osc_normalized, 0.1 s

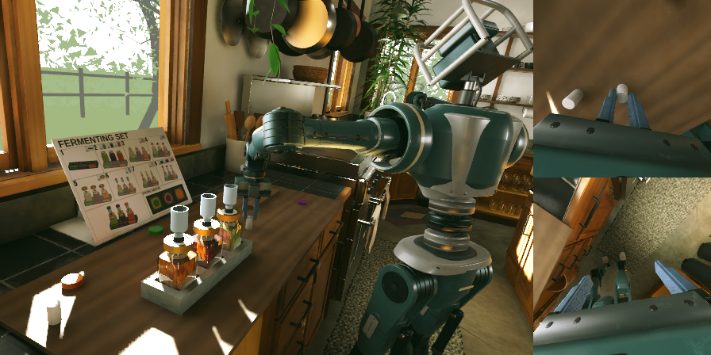R 364 -202 254, 0 0 -100, 0 -100 0, 110. L 319 472 56, 0 0 -100, -28 -96 0, 21. Base. Camera -576 888 476, 85 -44 -28, -43 -90 11

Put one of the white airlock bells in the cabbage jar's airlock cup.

[0.000, 0.000, 0.000, 0.000, 0.000, 0.000, -1.00, -0.001, -0.001, 0.017, 0.000, 0.000, 0.000, 0.78, 0.000, 0.000, 0.000]
